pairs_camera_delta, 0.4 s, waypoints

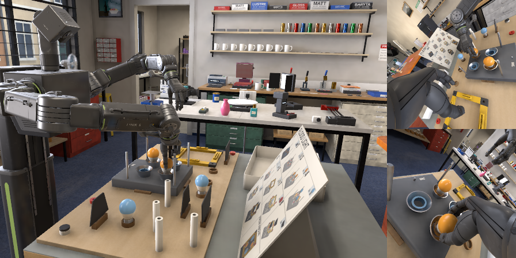R -92 116 1001, -3 97 25, 4 -25 97, 38, tips 12 12 104, 20 63 106, 5 63 106, -8 34 55, -18 33 49. L -79 -95 1232, -2 97 26, -54 -23 81, 49, tips 13 -9 104, 20 -70 105, 5 -70 106, -8 -34 55, -18 -32 50. Base. Camera 476, 3 -97 -26

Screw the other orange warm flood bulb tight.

R: position x=-1 y=+1 z=-1 rotation rx=-1.4 ry=+47.0 rz=+12.3 grip=-17 thumb thumb_x=+2 thumb_y=+26 thumb_z=-6 index index_x=-1 index_y=-13 index_z=-3 middle middle_x=+0 middle_y=-13 middle_z=-4 ring ring_x=+0 ring_y=+0 ring_z=-4 little little_x=+2 little_y=+0 little_z=-3 | L: position x=-1 y=+0 z=-1 grip=+1 thumb thumb_x=+0 thumb_y=+0 thumb_z=+0 index index_x=+0 index_y=+0 index_z=+0 middle middle_x=+0 middle_y=+0 middle_z=+0 ring ring_x=+0 ring_y=+0 ring_z=+0 little little_x=+0 little_y=+0 little_z=+0
